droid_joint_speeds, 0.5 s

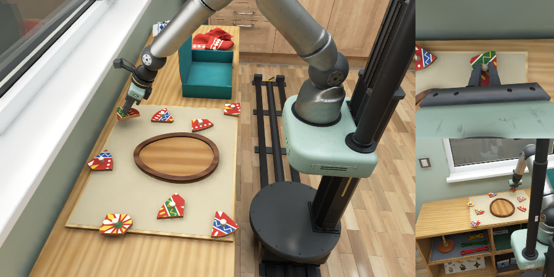R joints -11 39 -11 100 32 12 -30, 686 40 82, 51 4 -86, 8 -100 0, 15. Torso joints 452. Base. Camera 334 895 739, 6 -74 -67, -100 -9 0

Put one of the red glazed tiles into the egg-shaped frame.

[0.85, 0.09, 1.04, -0.03, -0.24, 0.41, -1.40, 1.00, 0.001, 0.000, 0.000, 0.000]
